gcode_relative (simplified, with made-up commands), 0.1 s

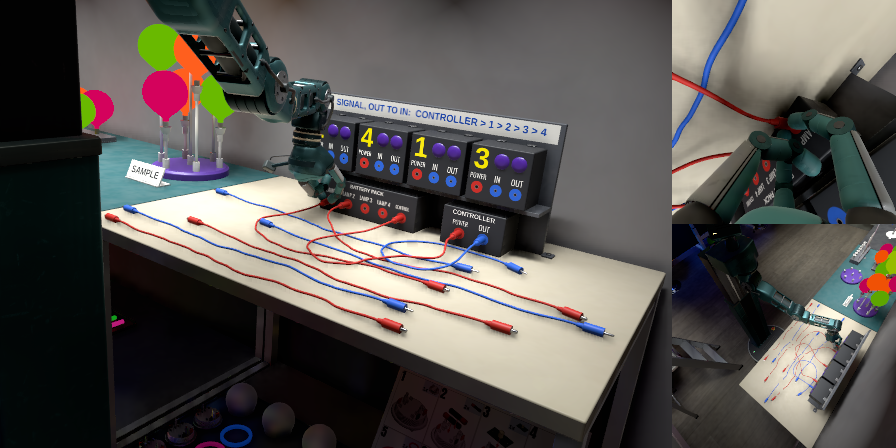R 672 147 32, 56 -2 -83, 83 -2 56, 22, tips 0 30 107, 12 7 148, -12 7 148. Base. Camera -373 -567 367, 80 52 -29, 56 -82 8

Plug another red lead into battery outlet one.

G91 G1 X0.0 Y0.0 Z0.0 A0.0 B0.0 C0.0 S42.1
M100 (index) 3.0 1.6 -0.5
M100 (middle) -2.7 1.4 -0.5
